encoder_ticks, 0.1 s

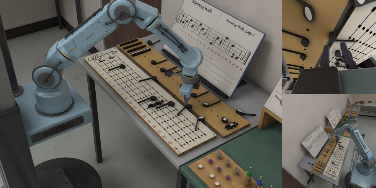R joints 31 44 -5 91 -9 53 1, 528 -318 45, -1 0 -100, -80 -60 1, 28. Torso joints 435. Base. Camera -311 -1283 1038, 42 67 -61, 84 -54 -1
2396,2546,1987,3081,1941,2656,2064,28,435,0,0,2048

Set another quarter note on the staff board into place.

2403,2564,1995,3057,1933,2661,2039,28,435,0,0,2048
